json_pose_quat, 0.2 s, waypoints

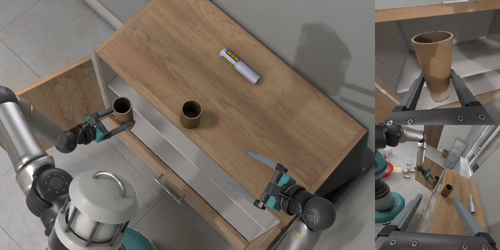R 419 -44 1043, -17 82 -54, 90 36 26, 80. L 335 368 666, 93 0 -38, 0 -100 0, 60. Camera 86 -171 2166, 25 25 -94, 80 -59 6
{"right": {"position": [0.419, -0.044, 1.043], "rotation": [0.320, -0.440, -0.760, -0.355], "gripper": 0.080}, "left": {"position": [0.335, 0.368, 0.666], "rotation": [0.001, 0.830, -0.001, 0.558], "gripper": 0.060}}

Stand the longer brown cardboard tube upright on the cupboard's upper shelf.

{"right": {"position": [0.418, -0.044, 1.043]}, "left": {"position": [0.336, 0.370, 0.658], "rotation": [-0.002, 0.831, 0.002, 0.557], "gripper": 0.059}}
